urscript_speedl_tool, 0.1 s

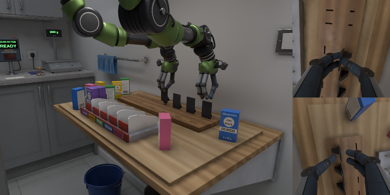R 251 208 841, -2 98 -20, -78 -14 -60, 23, tips 0 -21 146, 12 20 146, -12 20 146. L 93 223 1038, -19 98 2, 76 14 64, 0, tips 0 6 144, 12 -8 146, -12 -8 146. Base. Camera 338, 0 25 97, 100 0 0

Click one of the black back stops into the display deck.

speedl(in_tool([0.000, 0.000, 0.000, 0.00, 0.00, 0.00]), a=5) # right
rq_move(208) # right
set_thumb([0.000, 0.000, 0.000]) # right
set_index([0.000, 0.000, 0.000]) # right
set_middle([0.000, 0.000, 0.000]) # right
speedl(in_tool([0.002, -0.199, -0.067, 0.00, 0.00, 0.00]), a=5) # left
rq_move(255) # left
set_thumb([0.000, 0.008, 0.022]) # left
set_index([0.000, 0.000, 0.000]) # left
set_middle([0.000, 0.000, 0.000]) # left
set_base([0.000, 0.000, 0.00])
